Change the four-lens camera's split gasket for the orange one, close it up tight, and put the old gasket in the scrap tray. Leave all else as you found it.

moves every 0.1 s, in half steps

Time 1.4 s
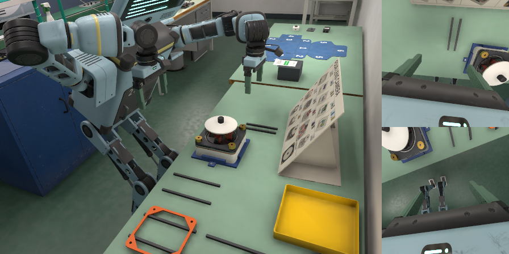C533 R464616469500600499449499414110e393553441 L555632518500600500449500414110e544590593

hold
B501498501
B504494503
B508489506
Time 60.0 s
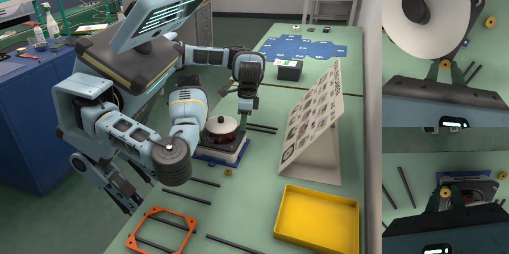C533 R499658469505600501531497595027e484617393 L541657484495600499530503595028e546618560

R500502500498542511500 L500502500500542488500
hold
R500500500500500500500
hold
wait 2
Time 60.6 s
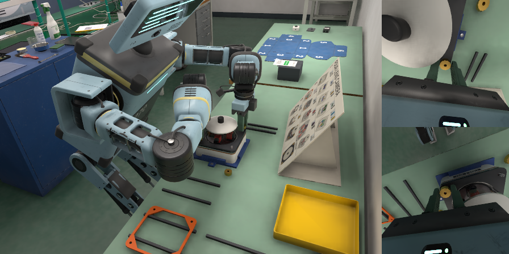C533 R499658469500600500548500587027e485616394 L541657484500600500547500588028e546617559

R500500500500500500473 L500500500500500500472
hold
hold
hold
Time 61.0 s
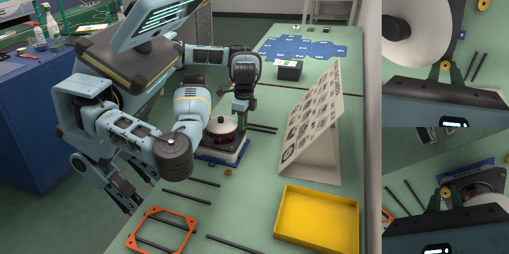C533 R499658469500600500549500587023e485616394 L541657484500600500547500588023e546617559

R502500501500474500500 L500500500501474498500
R502500501500430500500e502494501 L500500500501430498500
R502500501502398501500 L500500500500398500500
R502500501502388501500 L500500500500388500500e502484501
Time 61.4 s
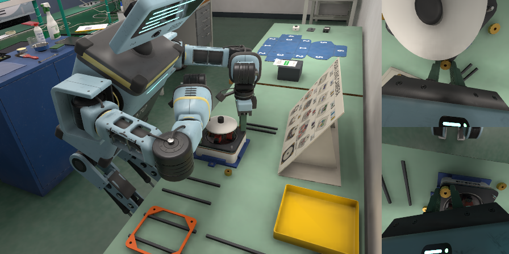C533 R499658469500600500495500600023e485615394 L541657484500600500493500600023e546618559

R501500503501388498500 L500500500500388500500e502472504
R501500503501386498500 L500500500500388500500
R501500503502386501500 L500500500500388500500
R501500503502386501500e500498500 L500500500500386500500e501500498
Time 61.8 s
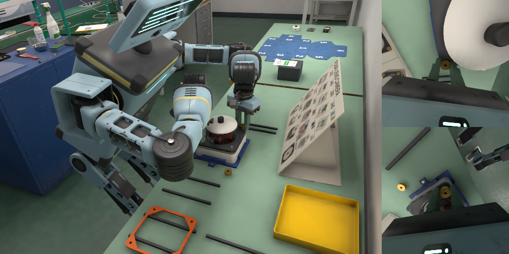C533 R499658469500600499422500563023e485616394 L540657484500600500421500561023e547616560

R501500503503386499500 L500500500500386500500
R501500503503386499500 L500500500500388500500
R501500503502386501500 L500500500500388500500
R501500503502384501500e500498500 L500500500500386500500e499502497
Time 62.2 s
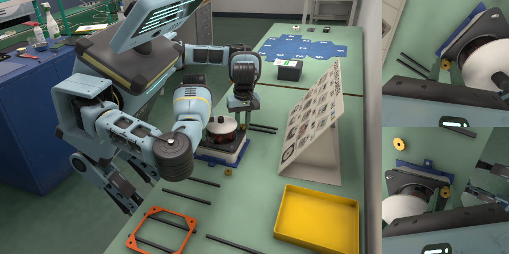C533 R499658469501600499401500483023e485616394 L540657484500600500402500481023e547616560

R499500504502386501500 L500500500500388500500
R498500503502386501500 L500500500500388500500
R498500503502386501500 L500500500500388500500e500502500
R498500503502386501500 L500500500500386500500
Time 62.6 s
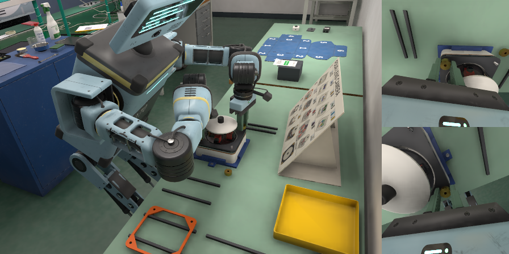C533 R499658469501600500447500415023e485615394 L540657484500600500450500414023e547617559

R498500503502384501500e500496500 L500500500500386500500
R498498503502384501500 L500498500500386500500e500494500
R499498502502386501500 L502498501500388500500e502476504
R499498502500386500500 L502498501500388500500
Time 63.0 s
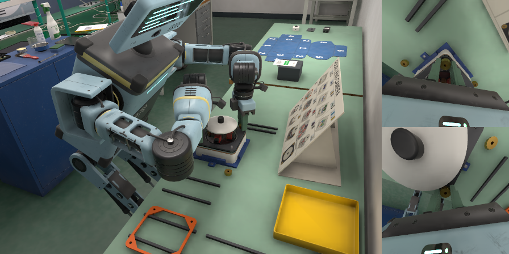C533 R499658469500600501530500405023e484615394 L540657484500600500532500405023e547615559

R499498502500386500500 L500496500500386500500
R499496502500388500500 L500496500500386500500e500498500
R499496502500414500500 L500496500500414500500
R498494499500458500500 L500496500500458500500
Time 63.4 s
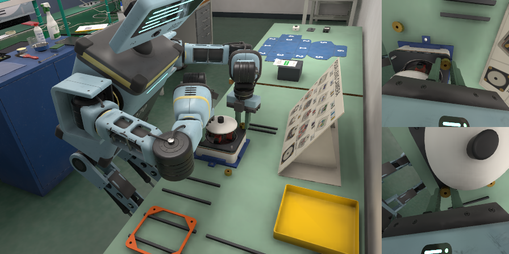C533 R499657469500600500585500447023e485615394 L540656484500600500586500448023e547615560

L500496500
R500496500500498500500
hold
hold
hold
